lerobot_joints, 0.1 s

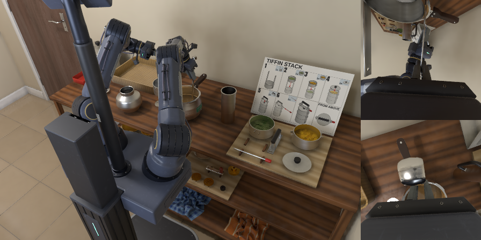R joints -39 73 -24 45 -13 65 48, 648 53 184, 30 -18 -94, -26 -96 10, 15. L joints -18 51 -61 82 93 97 54, 589 175 311, 32 -90 -31, 94 34 0, 3. Torso joints 586. Base. Camera -536 -653 1012, 64 44 -63, 52 -85 -7
{"right_j1.pos": -38.9, "right_j2.pos": 73.0, "right_j3.pos": -24.2, "right_j4.pos": 44.7, "right_j5.pos": -13.4, "right_j6.pos": 64.6, "right_j7.pos": 48.4, "right_grip.pos": 13, "left_j1.pos": -17.5, "left_j2.pos": 51.2, "left_j3.pos": -60.6, "left_j4.pos": 82.3, "left_j5.pos": 93.3, "left_j6.pos": 97.4, "left_j7.pos": 53.9, "left_grip.pos": 3, "t1.pos": 585.9, "forward.pos": 0.0, "left.pos": 0.0, "turn_left.pos": 0.0}

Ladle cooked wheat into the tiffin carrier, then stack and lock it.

{"right_j1.pos": -38.9, "right_j2.pos": 73.0, "right_j3.pos": -24.1, "right_j4.pos": 44.7, "right_j5.pos": -13.4, "right_j6.pos": 64.5, "right_j7.pos": 48.4, "right_grip.pos": 0, "left_j1.pos": -17.5, "left_j2.pos": 51.2, "left_j3.pos": -60.6, "left_j4.pos": 82.2, "left_j5.pos": 93.3, "left_j6.pos": 97.5, "left_j7.pos": 54.2, "left_grip.pos": 1, "t1.pos": 586.0, "forward.pos": 0.1, "left.pos": 0.0, "turn_left.pos": 0.0}
